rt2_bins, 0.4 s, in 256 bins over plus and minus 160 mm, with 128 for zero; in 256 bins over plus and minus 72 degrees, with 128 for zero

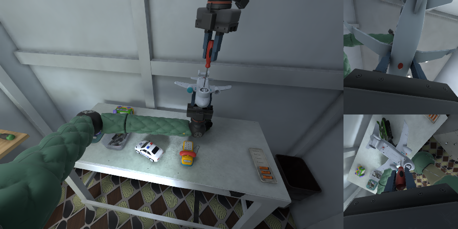R 627 -32 547, 3 1 -100, -64 -77 -2, 22. L 649 -28 398, 0 0 100, 0 100 0, 51. Base. Head 9 39. Camera 148 13 685, 76 13 -64, 16 -99 0

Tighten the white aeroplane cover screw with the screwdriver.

0 129 130 127 126 128 217 255 129 128 128 128 128 128 159 128 128 128 128 128
